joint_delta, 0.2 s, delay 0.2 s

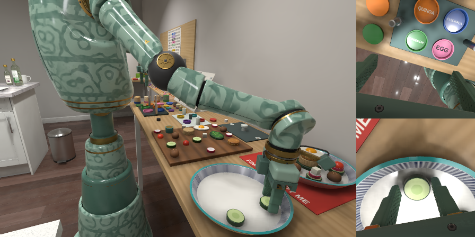R joints 23 43 11 38 62 -91 26, 339 -645 27, 0 0 -100, -62 -78 0, 46. L joints 31 76 -50 126 98 -98 76, 307 353 192, 0 0 -100, 0 -100 0, 110. Torso joints 525. Base. Camera -33 -863 357, 42 85 -32, 90 -44 2

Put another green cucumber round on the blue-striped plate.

R318471581843605297739500 L500500500499500501499500 B500500500
